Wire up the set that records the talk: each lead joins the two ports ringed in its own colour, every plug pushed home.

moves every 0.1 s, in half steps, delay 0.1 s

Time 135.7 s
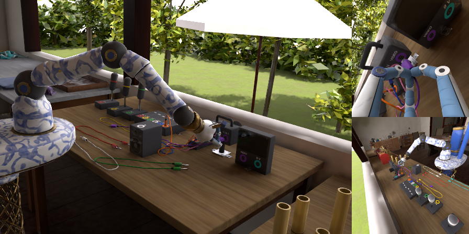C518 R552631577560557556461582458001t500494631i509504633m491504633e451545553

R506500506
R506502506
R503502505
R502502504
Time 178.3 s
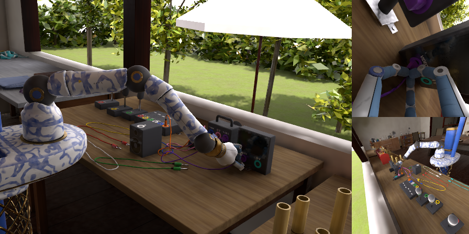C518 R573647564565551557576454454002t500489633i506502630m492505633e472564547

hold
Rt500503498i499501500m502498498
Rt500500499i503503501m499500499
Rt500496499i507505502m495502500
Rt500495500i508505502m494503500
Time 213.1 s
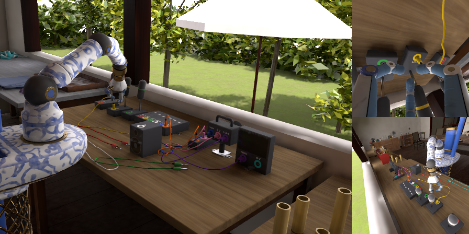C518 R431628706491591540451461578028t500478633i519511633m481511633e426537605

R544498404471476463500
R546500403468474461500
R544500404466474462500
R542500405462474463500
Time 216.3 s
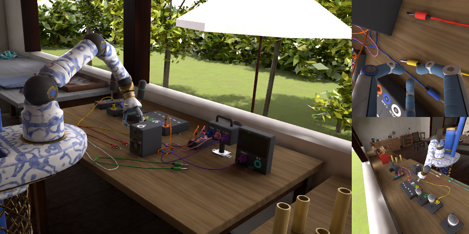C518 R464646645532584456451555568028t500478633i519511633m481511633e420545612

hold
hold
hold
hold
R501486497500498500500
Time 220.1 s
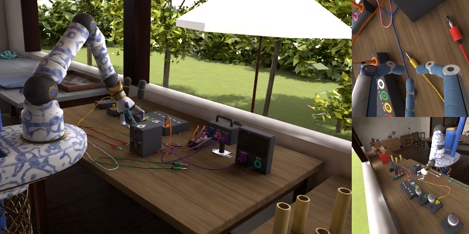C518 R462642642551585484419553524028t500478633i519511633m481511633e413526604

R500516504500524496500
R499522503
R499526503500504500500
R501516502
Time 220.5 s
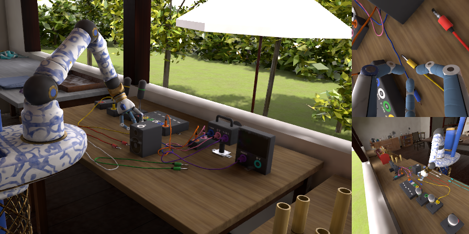C518 R462646642549584477424554536028t500478633i519511633m481511633e414532608

hold
hold
hold
hold
R499482498500498500500
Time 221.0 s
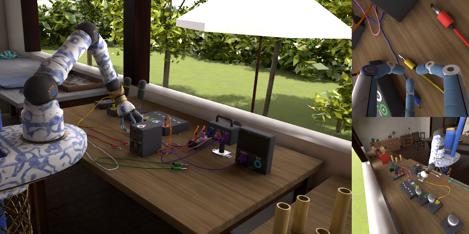C518 R462648643549584477424554536028t500478633i519511633m481511633e414532608

R499472498
R499494498
R500520500
R500520500
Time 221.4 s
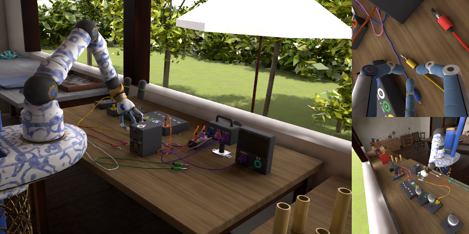C518 R462646642549584477424554536028t500478633i519511633m481511633e414531607

hold
hold
hold
hold
R506514494499498498500
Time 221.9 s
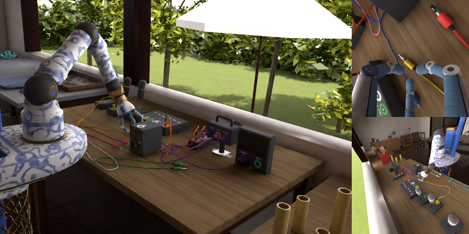C518 R461647642549584477424554536028t500478633i519511633m481511633e414532608

R511526492
R511526494
R506520494
R503518496
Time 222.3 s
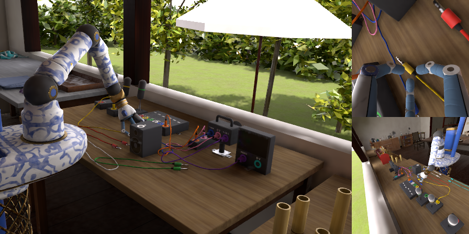C518 R464653641550584477424555535028t500478633i519511633m481511633e415535610

R500516500
R500510500
hold
Ri499503501m500503501
hold
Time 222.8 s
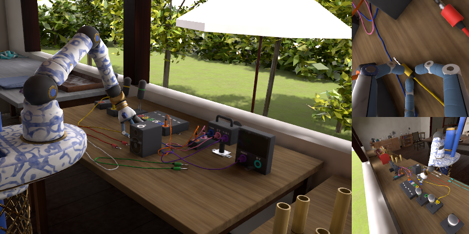C518 R463654641550584477424554535026t500478633i519509632m482509632e415536610

Ri499504501
Rm500504502
R502506499t500503500i497502501m502502501
Rt500505500i496500501m504500501
Rt500505500m504499501
Rt500504500i495499500m505499500
Rt500499500i495499500m505499500
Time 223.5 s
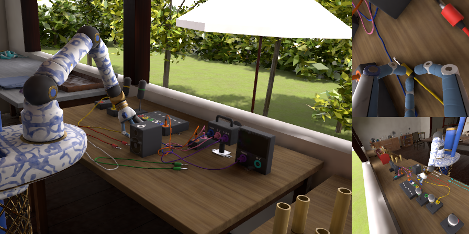C518 R463654641550584478424554535020t500483633i516508632m484508633e415536610

Ri495499500m505499500
Ri495499500m504498500
Ri495499500m505499500
Ri495499500m500501500
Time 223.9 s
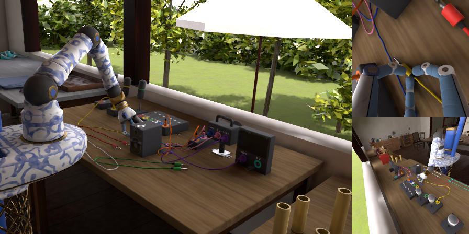C518 R463654641550584477424555535014t500482632i512505632m488505633e415536610

Ri496499500
Rt500503498i496499497m505499497
Rt500504498m506498497
R502502499i496499497
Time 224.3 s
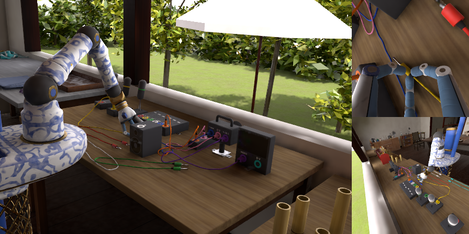C518 R463654641550584477424555535011t500482632i509504632m489505632e415536610

R501492497
R501478497
R500468500t500502500i496499497m505498497
R498464501t500503500i495498497m506498497
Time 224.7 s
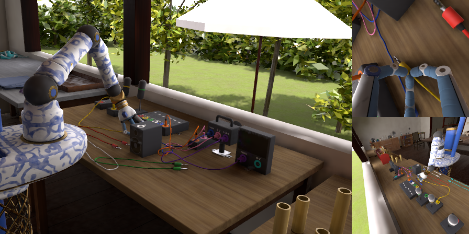C518 R464651641550584477424555535008t500485631i509504632m491504632e414533609

R500468500t500503499i494498496m507497496
R502474499t500503499i493497496m508497496
Rt500503499i491496495m509496495
R500496500t500504499i490496494m509496494
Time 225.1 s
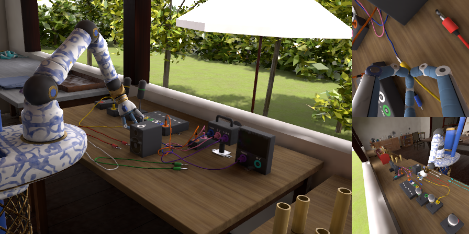C518 R464645641550584477424555535006t500487630i509504632m491504632e414530606

Ri489496493m510496493
Rt500503499i488496492m511496492
Rt500503499m512496492
R500498500t500503499i488496492m513496492
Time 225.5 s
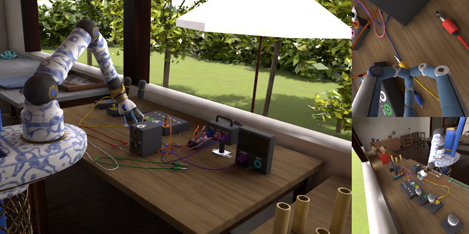C518 R464645641550584477424555535002t500491629i508502632m491502632e414530606

R500482504503500501500
R502468508506500503500t500504498i487496491m513496491
R502464512514504509500t500504498
R504464520523508513500
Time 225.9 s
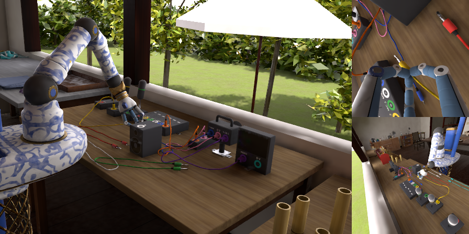C518 R464640642548585480423552537002t500491629i509502633m491502633e415526603

R508464528530510518500
R508466532537512523500
R510470536544514531500
R509474538546516535500
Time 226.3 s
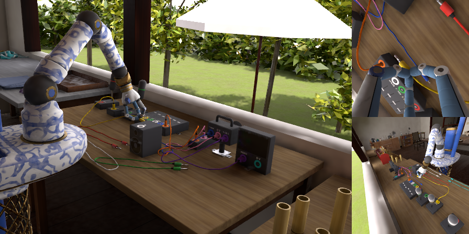C518 R465633649533594499421529554002t500491629i509502633m491502633e423519592

R512474539545518537500i486495491
R512478539542518541500
R512480539541518544500
R511482542541518546500t500504498m514495490
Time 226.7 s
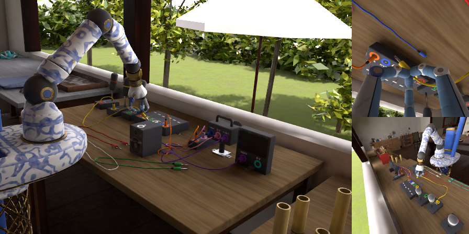C518 R466628659507596527427487567002t500491630i508502633m491502633e439520580

R511482542537516548500
R512482544535514549500
R511484546532512547500i486495490
R511488546526510540500
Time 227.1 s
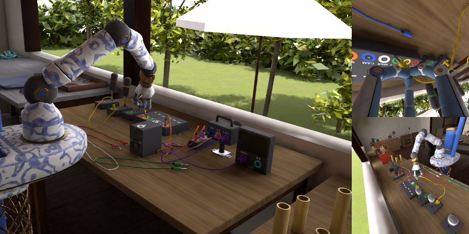C518 R468623670480583552448446566002t500491630i508501634m491501633e456534570

R508494545520508533500
R507502542514506526500
R505516534
R502526521
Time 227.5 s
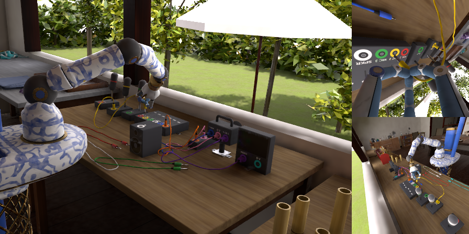C518 R469622679466570563466429561002t500491630i508501634m491501633e462547572

R500518509503500501500
hold
R500500500
hold
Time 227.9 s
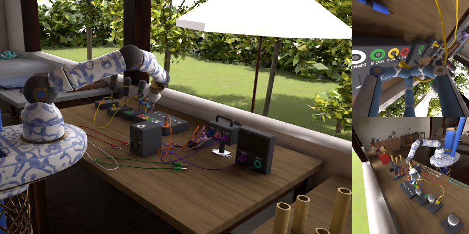C518 R469625681465569563466428560002t500491630i508501634m491501633e462549573

hold
hold
R501500502503500501500
R500502504505500502500
R500502504505500502500
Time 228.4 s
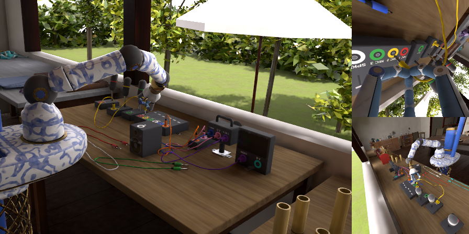C518 R469625682465568564466427559002t500491630i508501634m491501633e463551573

R501502502505500502500
hold
R500500500
hold
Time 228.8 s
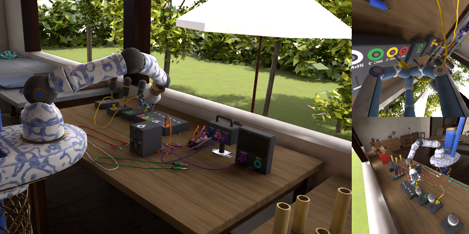C518 R470625683464566566467425557002t500491630i508501634m491501633e464552572

hold
hold
R499504498
R496510497
R496510497
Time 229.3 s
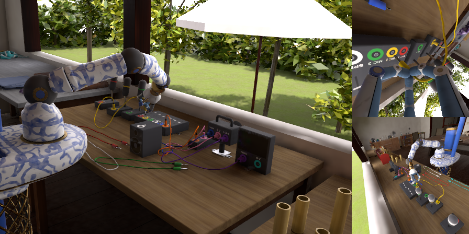C518 R469626682464566566467425557002t500491630i508501634m491501633e464553572

R499508498
R500506500
R501506502
R500504504
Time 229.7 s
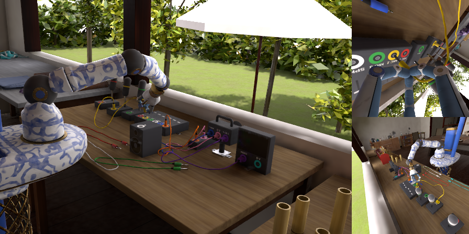C518 R469628682464566566467425557002t500491630i508501634m491501633e464554572

R500504504
hold
R501504502
R500506500
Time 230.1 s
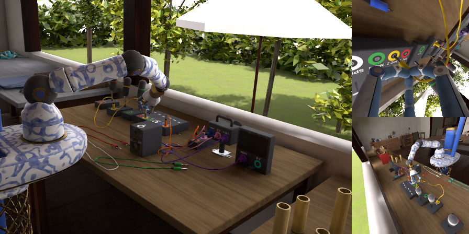C518 R469629683464566566467425557002t500491630i508501634m491501633e464554573

R499508498
R501510497
R501510497
R500506500
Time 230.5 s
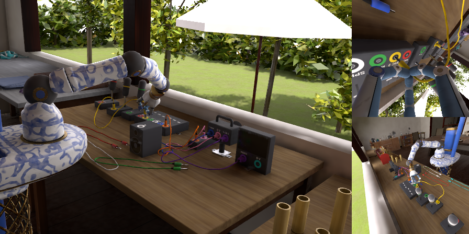C518 R469631683464566566467425557002t500491630i508501634m492502633e464556572

hold
hold
Rt500505498
R499502498497500499500
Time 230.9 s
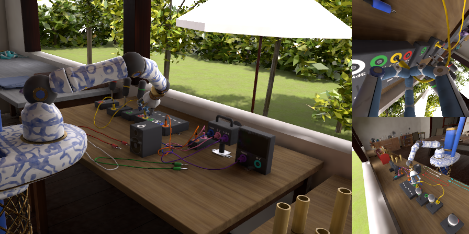C518 R469631683464566567467425557001t500491630i508502634m492502633e464556573

R500502500494500497500
R498504501487500493500t500505497
R497504504481500490500m515494489
R499502503476500488500i485494489
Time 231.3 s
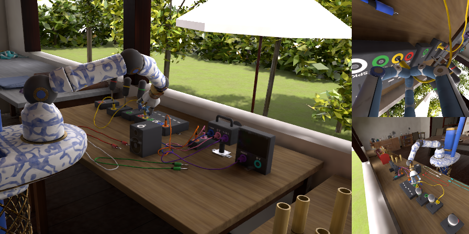C518 R469632683468573560464432563001t500492630i508502634m492502634e461552577

R498502501475500486500
R499502503475500486500
R499504503481500490500
R499508503487500493500
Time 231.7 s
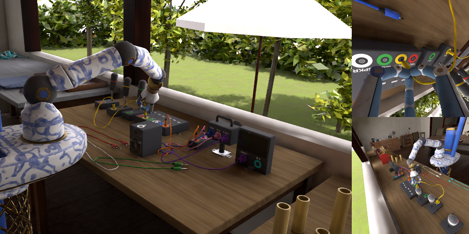C518 R469632683475585547458447574001t500492631i508502634m491502634e454547586

R498516501493500495500
R498524501
R498530501
R498536501498500501500
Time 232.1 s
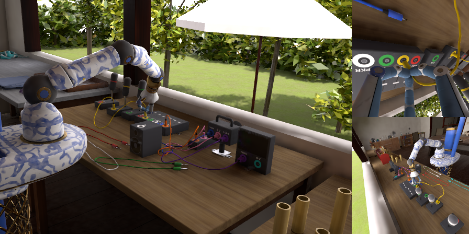C518 R469635683477586545457450575001t500492630i508502634m491502634e453548588

R498536501
R498538501
R496544502
R496548502
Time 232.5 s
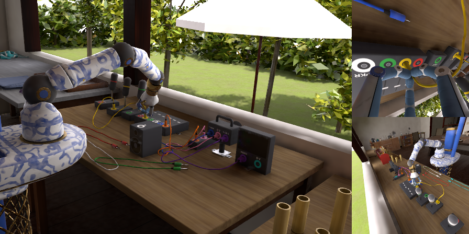C518 R470637683477586545457449575002t500494628i509505632m491504632e453549588

R496548502
hold
R495534503
R496522505
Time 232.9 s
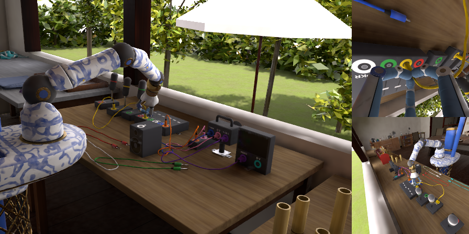C518 R470637682477586545457449575002t500494628i509506631m491505632e453549588

R496514505
R496506505
R495506503
R496508502
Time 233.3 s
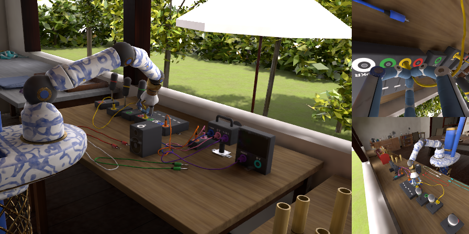C518 R470637683477587544457450575002t500492630i508503633m491503633e453548588

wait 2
R498502501t500503499i487494492m513495492
R498496501t500501499i489495493m512496493
R498492501t500501500i490496494m510497494
R500488500t500501500i491497495m510498495
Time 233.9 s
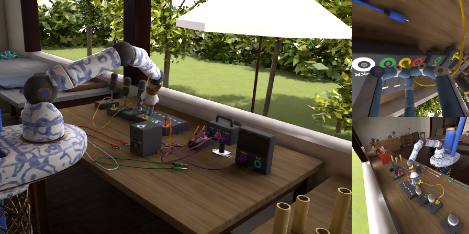C518 R469636683477587544457450575002t500491631i508502634m491502634e453548588

Rt500501500i492498495m509499495
R500492500i492499495
Rm508499495
hold
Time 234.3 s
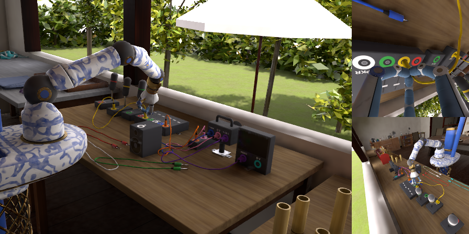C518 R469635683476587544457450575001t500491632i508501635m492501635e453548588

Rt500501500i492499496m507499496
Ri493499496
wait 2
Rt500500499i494500496m506500496
Rt500498500i499503497m501503497
Rt500495501i504506498m496506498
Rt500494501i506506498m494506498
Ri506506499m494506499
R499500498i504503500m496503500
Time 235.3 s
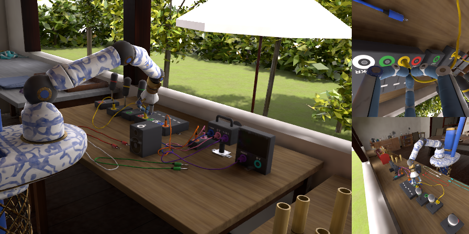C518 R469634683477587544457450575012t500485632i512506632m488506632e453547588

Ri501501500m499501500
hold
R500490496t500494500i504503500m496503500
R502474490
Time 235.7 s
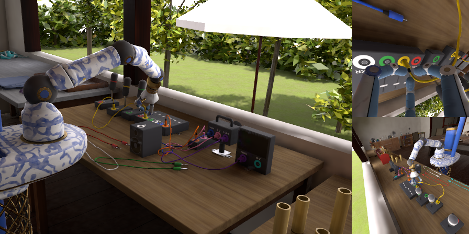C518 R469634682477587544457450575017t500484632i514508632m486508632e453546587

R499464480499504503500
R495464469497512506500
R490474460493520513500
R485490456493526520500
